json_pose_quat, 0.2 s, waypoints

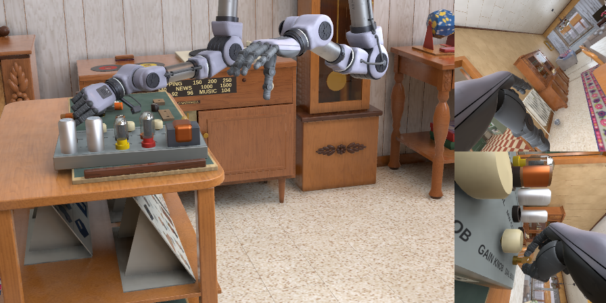R 596 -270 82, 66 -49 -57, 70 68 23, 4, tips 15 33 124, 21 59 125, 5 45 63, -12 43 56, -28 41 51. L 455 281 250, 59 4 -80, -80 5 -59, 96, tips 15 12 123, 26 -105 124, 5 -106 125, -16 -106 122, -40 -102 103. Base. Camera 1507 1339 573, -64 -70 -31, -73 68 -2
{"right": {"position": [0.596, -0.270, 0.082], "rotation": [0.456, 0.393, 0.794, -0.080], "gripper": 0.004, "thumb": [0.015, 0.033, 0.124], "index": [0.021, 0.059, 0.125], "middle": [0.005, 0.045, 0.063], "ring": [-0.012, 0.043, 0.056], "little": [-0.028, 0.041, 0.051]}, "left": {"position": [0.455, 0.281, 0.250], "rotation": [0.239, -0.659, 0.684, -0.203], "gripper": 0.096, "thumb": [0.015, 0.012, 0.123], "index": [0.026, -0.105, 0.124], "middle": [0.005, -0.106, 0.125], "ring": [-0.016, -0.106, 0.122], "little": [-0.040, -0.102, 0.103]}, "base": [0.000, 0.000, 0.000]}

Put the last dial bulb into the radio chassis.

{"right": {"position": [0.596, -0.269, 0.082], "gripper": 0.006, "thumb": [0.014, 0.031, 0.124], "index": [0.022, 0.060, 0.126], "middle": [0.005, 0.044, 0.063], "ring": [-0.012, 0.042, 0.057], "little": [-0.028, 0.040, 0.052]}, "left": {"position": [0.455, 0.282, 0.250]}}
